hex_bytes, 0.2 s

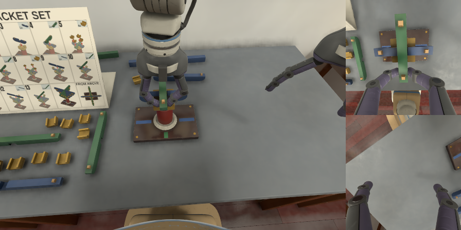R 293 278 243, 0 100 -1, -87 0 49, 126, tips 0 -74 146, 0 74 147. L -23 306 255, -3 100 2, 100 3 6, 11, tips 0 14 145, 0 -13 147. Base. Head 0 54. Camera 466, 0 82 58, 100 0 0

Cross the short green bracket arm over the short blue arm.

8008008008008008000008008008008008008007F580282B800800800FFF800800800800800800800800800800800
